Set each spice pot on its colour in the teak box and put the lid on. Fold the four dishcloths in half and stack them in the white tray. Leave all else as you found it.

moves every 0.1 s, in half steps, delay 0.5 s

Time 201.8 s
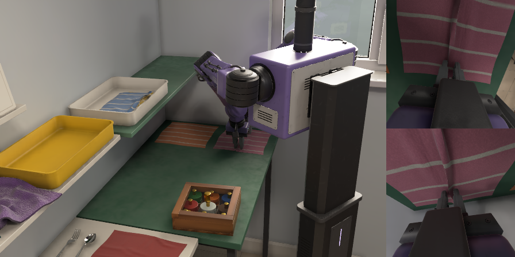C525 R557733747511594532406500533017e603617718 L543734706508597523594500466017e510619645

L497508501500500500495
hold
R501506503 L497506501
R501506503501500498490
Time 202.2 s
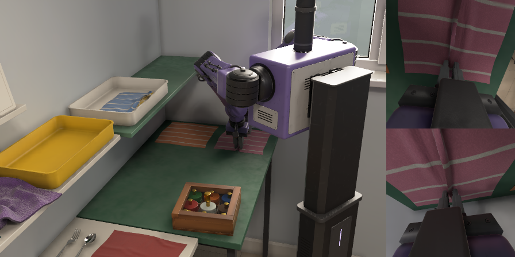C525 R557733747511594532406500533012e603617718 L543734706508597523594500466013e510619645

R501508503 L497508501
hold
hold
hold
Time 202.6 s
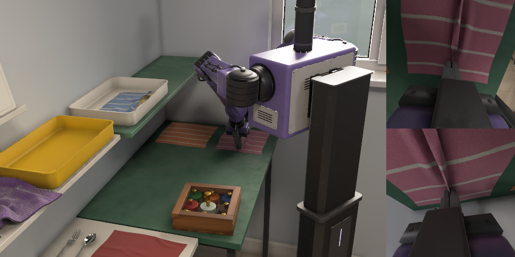C525 R557733747511594532406500533005e603617718 L543734706508597523594500466002e510619645

hold
hold
R502500501 L498500499
R502492501 L498490499
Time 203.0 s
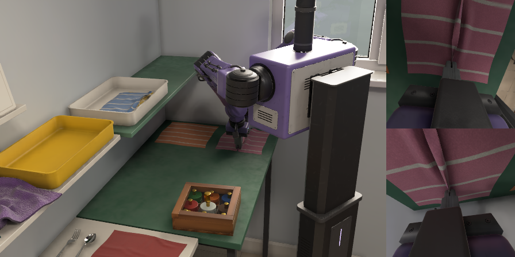C525 R557733747512594532406500533002e603617718 L543734706508597523594500466002e510619645

R501480498500502500500 L496476498497500501500
R498466495499502502500 L493462495499500502500
R493454486501502503500 L489452484
R488446477500504504500 L482444477500502504500
R481438470502504505500e503452497 L474438469500504504500
R475432463502506505500e504450495 L468432464501506507500
R471420457503506508500e506440492 L463422460503506508500e476410470
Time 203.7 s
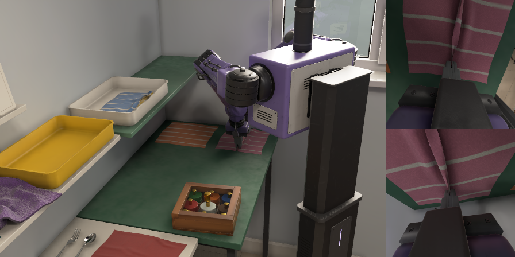C525 R557732748512594532406500533002e603616718 L543732707508597523594500466002e510617645

R470412450503508508500e507432488 L460412456502508510500
R470402448504510511500e507426484 L458402456504510511500
R472398449504512511500e509426480 L458398456503512512500
R474394449506512511500e512424477 L459394460503512512500
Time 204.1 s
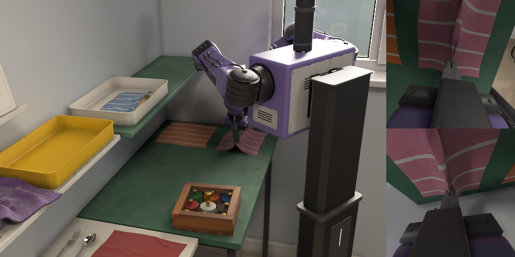C525 R555724744510594532406498535002e605609718 L540723703506597523594502465002e508607643

R477392453506514511500 L461392463503512512500
R481390454505514513500 L463390469505514513500
R482388457505516513500 L465390470507516514500
R485388459506516511500e524428465 L466388472507516514500
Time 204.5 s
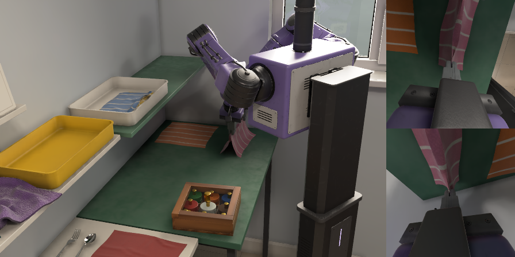C525 R550709737507594534408493539002e606598716 L533709697503597525592508461002e504591637

R485388459508516512500e523434462 L466388472507516514500
R485388459508516512500e524436460 L466388474507516514500
R487388459508516512500e524436456 L466388474507516514500
R487388459508516512500e521438452 L466386474507516514500e471468402
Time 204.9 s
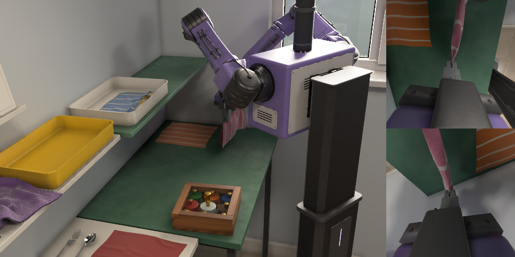C525 R546691728503593537412485545002e608585712 L527691690498596528588515455002e500576626

R487388459508516512500e520442450 L466386474508514512500e470476399
R486390461509516510500e519448447 L467388475508514512500e472484400
R486394461509516510500e517452446 L467392475508514512500
R487402466509514508500e513458449 L470402478508514512500
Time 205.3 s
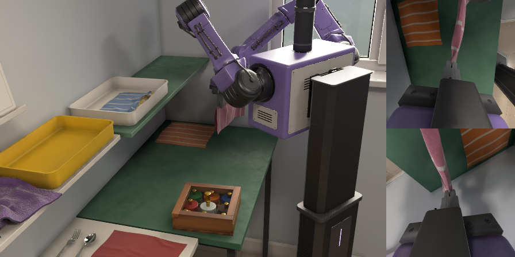C525 R544672721499591540418476552002e612573706 L521672685493594533582524448002e496565611

R488412468509512508500e512464453 L472412479507514510500
R490426474508510508500 L477426483508512508500
R492440479506510507500 L480438487506508507500e479514449
R494454484505508504500 L485452489505506504500e478518466
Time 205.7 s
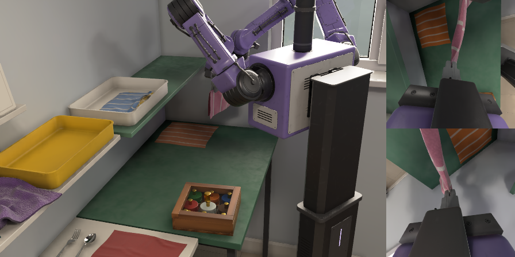C525 R542655715497590544425469558002e616563697 L516655681490592537576531443002e491560594

R496466489 L490464493503504503500e477518477
R496480494 L495480498
R499490497
hold
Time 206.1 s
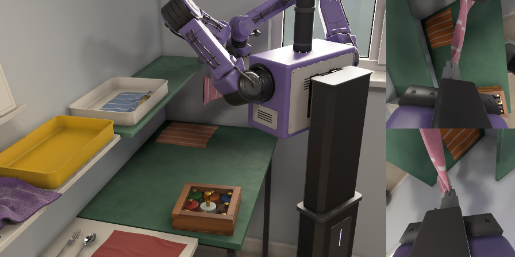C525 R539637709495587550432461562002e618556689 L511637677488589543568539438002e488560580

L500498500
hold
hold
hold
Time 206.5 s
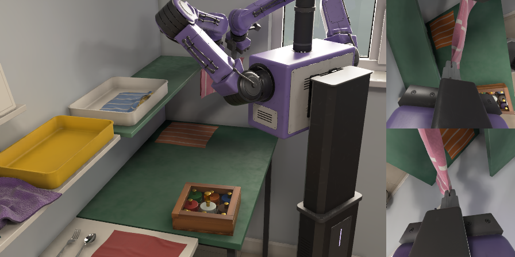C525 R538631706496585552435458563002e619554685 L509630675487588545565542437002e485562575

hold
R500500500
B500500502
B500500509
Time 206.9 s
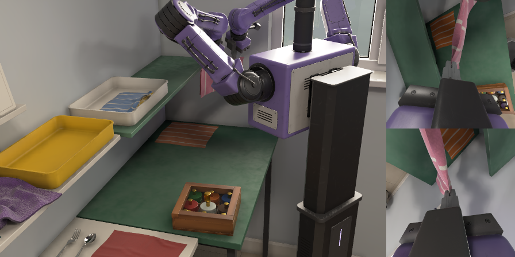C525 R539630707496585552435458563002e619554685 L509630676487588545565542437002e484563575

B500500520
B500500533
R497500496 L497500496 B500500544
B500500554
B500500563
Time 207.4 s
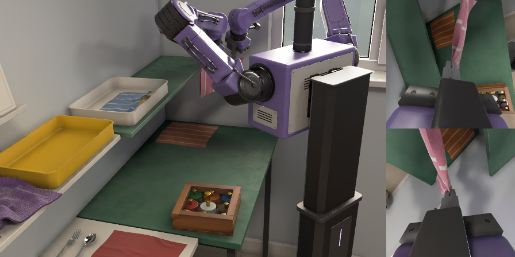C525 R538630706496585552435458563002e619554685 L509630675487588545565542437002e484563575

R498498499 L499500497 B500500570
R498498499 B500500575
B500500579
B500500582
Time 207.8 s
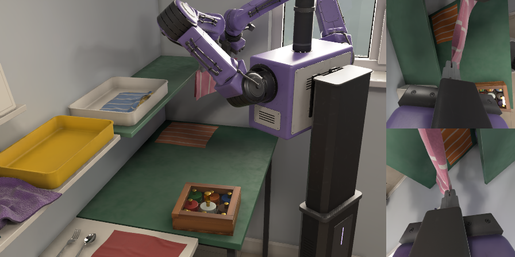C525 R530630702491585551430458557002e612554687 L503630668483588544570542443002e487563566

B500500583
B500500582
R502500499 B500500578
B500500574
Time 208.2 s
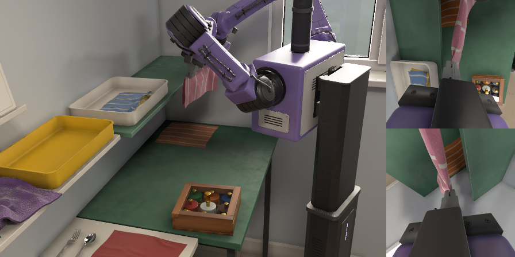C525 R511630687481585549420458543002e594554689 L491630649475588540580542457002e495563546

B500500567
R501500502 B500500560
B500500550
B500500540
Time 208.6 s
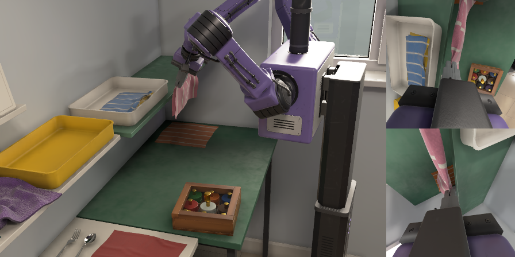C525 R492630665471585543412458523002e573554686 L482630623466588533588542477002e511563524

R502500504 B500500529
L500500504 B500500518
hold
R501500504 L499500504
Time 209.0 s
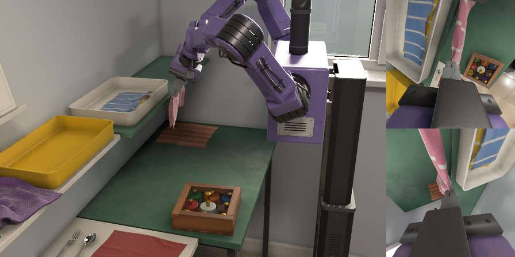C525 R482630646463585537409458507002e556554681 L479630603461588527591542493002e527563509

hold
hold
hold
hold
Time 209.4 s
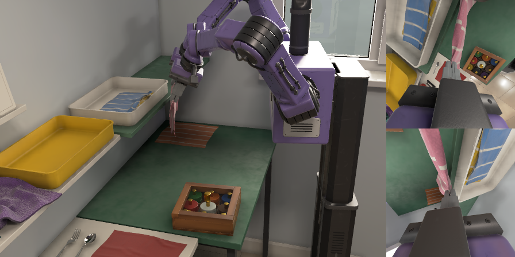C525 R478630634460585533409458497002e549554677 L480630591458588522591542503002e536563504

hold
hold
hold
hold
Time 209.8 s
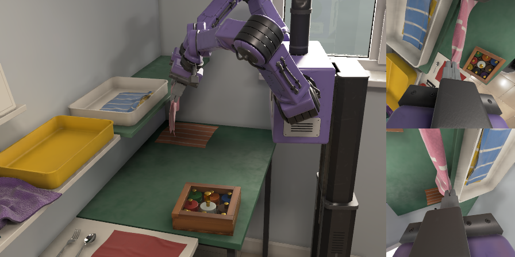C525 R478630634459585532409458496002e549553677 L479630591458588522591542504002e536563504

hold
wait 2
R500498500 L500498500
R500490500500502500500 L494490500500502500500
R497480499501506502500 L487480500501506502500
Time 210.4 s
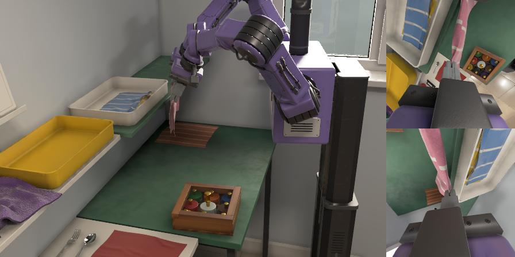C525 R478630634459585532409458496002e549553677 L479630591458588522591542504002e536563504

R496466499499510504500 L479466501501510502500
R493452498499516504500 L470452500499516504500
R490436497500520506500 L462438501500520506500
R489424498502524506500e508492476 L454424502501524508500
R484414497503526508500e501496478 L446414503501526508500
R480410499501528508500e497498474 L439410503501528508500
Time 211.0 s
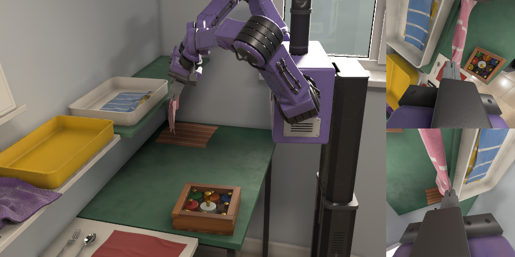C525 R478629634460585533409458498002e549553677 L478628591458588523591542502002e536563504

R469414503501528508500e495498463 L428414507502526506500
R454422508502526506500 L419422512502524506500
R436438517502520506500 L409438518502518506500
R419454523501514504500 L398454524502514506500
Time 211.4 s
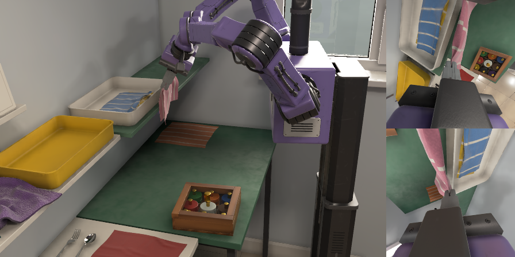C525 R476619633461584537411455507002e552551673 L473619591458587527589545493002e535565502

R406474528 L391474529e440514564
R397488533 L389488534e437520574
R391502535 L389502534
R390510536 L391512535
